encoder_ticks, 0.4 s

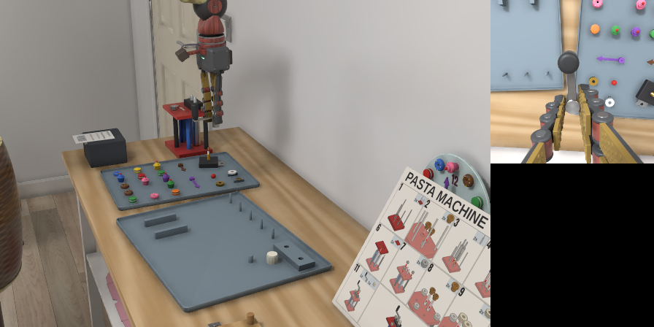R joints 16 27 27 74 0 52 -9, 674 -184 225, 2 -1 -100, 13 99 -1, 16. Torso joints 311. Base. Camera -209 -1566 745, 54 76 -37, 81 -58 -1
2230,2350,2351,2890,2046,2634,1949,16,311,0,0,2048

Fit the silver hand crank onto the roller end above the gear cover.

2161,2362,2335,2867,2044,2663,2216,11,311,0,0,2048
